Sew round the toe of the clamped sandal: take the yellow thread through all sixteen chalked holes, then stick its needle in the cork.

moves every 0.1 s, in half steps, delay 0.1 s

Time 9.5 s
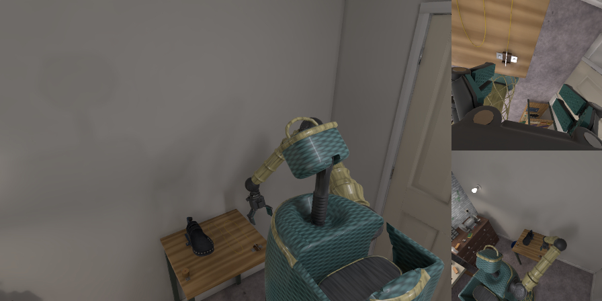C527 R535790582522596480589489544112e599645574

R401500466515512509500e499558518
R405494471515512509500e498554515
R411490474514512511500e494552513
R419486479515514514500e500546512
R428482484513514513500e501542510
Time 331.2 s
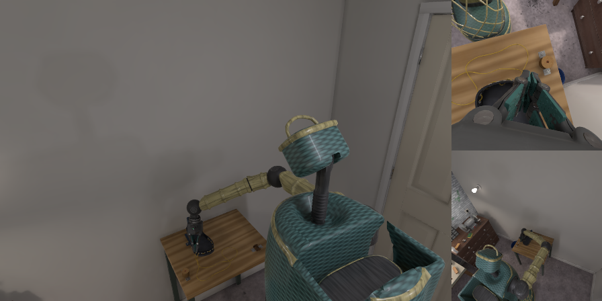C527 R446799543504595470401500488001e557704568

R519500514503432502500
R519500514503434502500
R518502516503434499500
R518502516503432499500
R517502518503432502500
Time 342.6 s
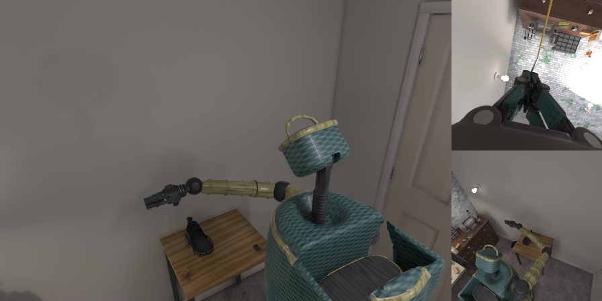C527 R400697520410505456543490410001e566726566

R515368507479496511500
R515368507480496509500
R515368509480496509500
R515370509480496506500
R516372512481496505500
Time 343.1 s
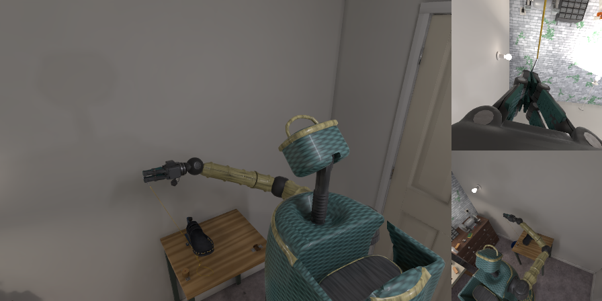C527 R405658523412488453548476416001e562717568

R516372512481496505500
R515372514480498502500
R514372516481500500500
R517372515481500500500
R516372517481502500500
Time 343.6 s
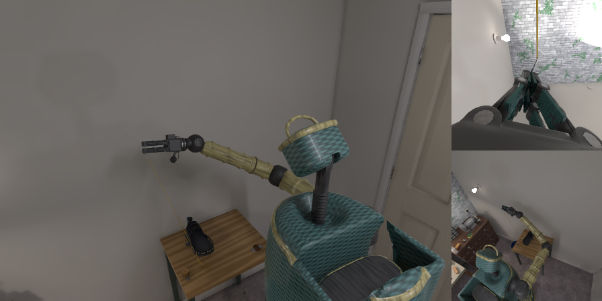C527 R408627527413481455549464421001e560700570

R514372516479504499500
R514374516480504497500
R515374518481506496500e520384505
R516372519481506496500e525376501
R518372520481506496500e526378495
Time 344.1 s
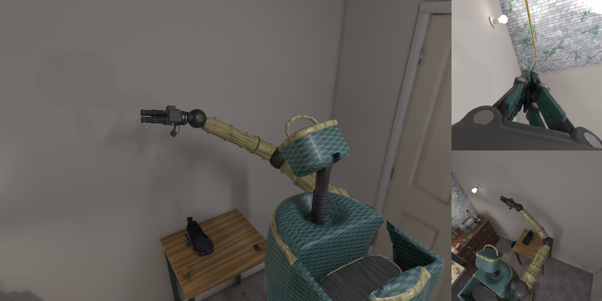C527 R412590533410476462544448427001e563671571

R516372519480508495500e531378488
R516374519479508496500e529382483
R518378516480508498500e525388478
R518384513482506499500e520402475
R515402509484506500500e519420476
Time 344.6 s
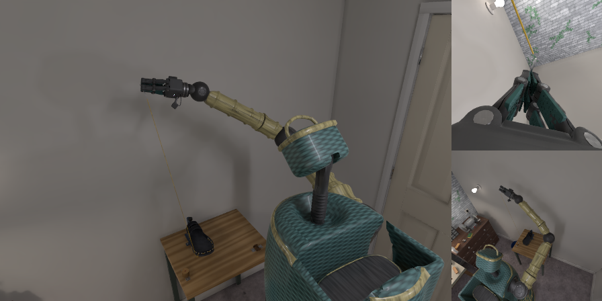C527 R417559538408474471539435434001e569644567

R508438507489504498500e516444482
R503472511494504499500e511468490
R502488508497502498500
R501494503
hold
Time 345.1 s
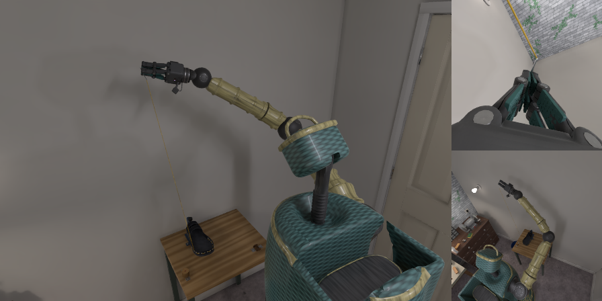C527 R418553540407475474536432436001e571635564

hold
hold
hold
hold
R503516499500500496500
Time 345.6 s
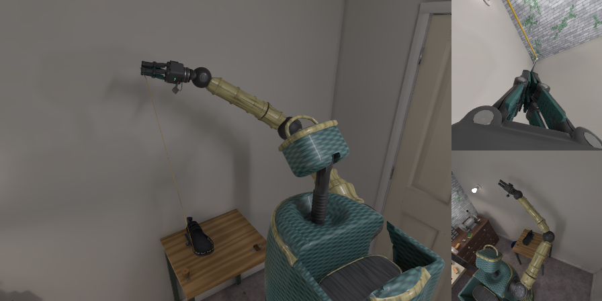C527 R418553540407475474536432436001e571635564

R503538502503498490500
R505572508506496483500
R507604511509496473500
R508624514514494466500
R509630508518494462500
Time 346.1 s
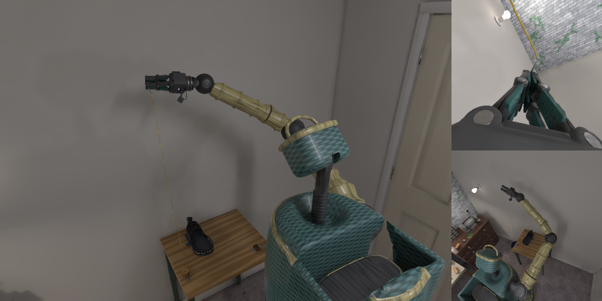C527 R419575542405494471525431432001e577640568

R511630502519496460500
R518628497520498459500
R534624486519500460500
R548620475521504461500e562458498
R561614469521510466500
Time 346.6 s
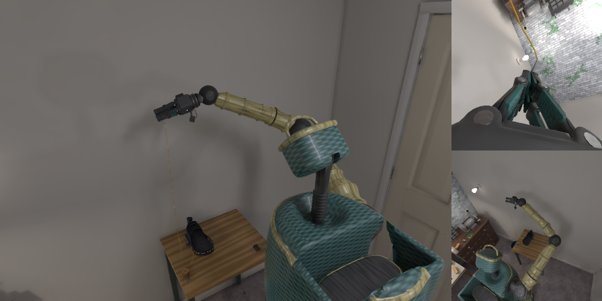C527 R428612539410535474500441419001e589637570

R569606467520514468500
R575604477517520473500
R580604492515524476500
R585604507512530479500
R585600519510534483500
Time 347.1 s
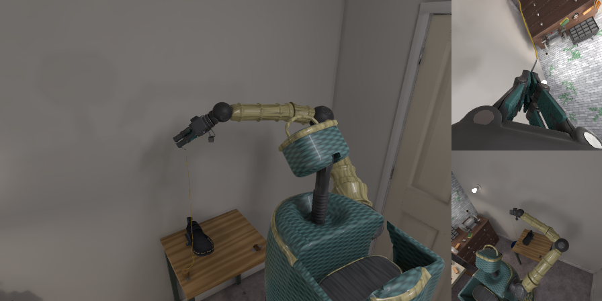C527 R450641537416555500470455416001e612621565

R582598531508538484500e567454471
R577598539508540484500e550470479
R571602553506540483500
R566602561507538481500
R558600566507538476500
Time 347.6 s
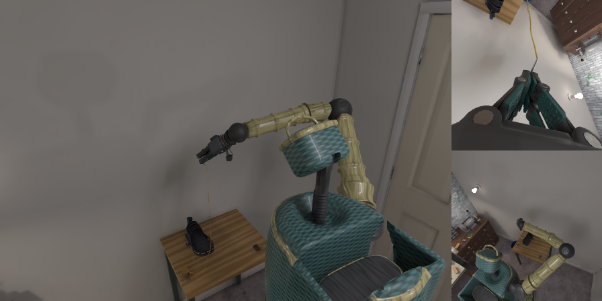C527 R470668550431565531437467430001e626614560

R552600569509538473500
R541602574511536470500
R535606577513534468500
R527612568514532466500
R516620547514530466500
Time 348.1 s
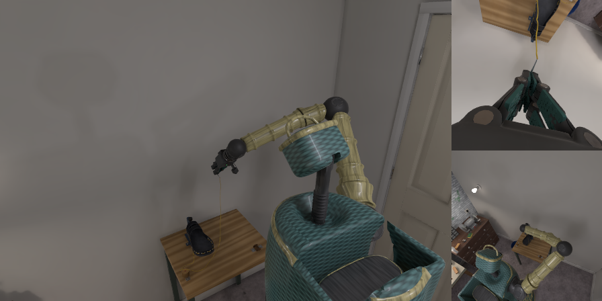C527 R481696569464575556413494451001e615611559

R502624508513532468500e368510497
R489622472510534471500e348518492
R478614444506538478500
R473608430499542486500
R467600424492546493500
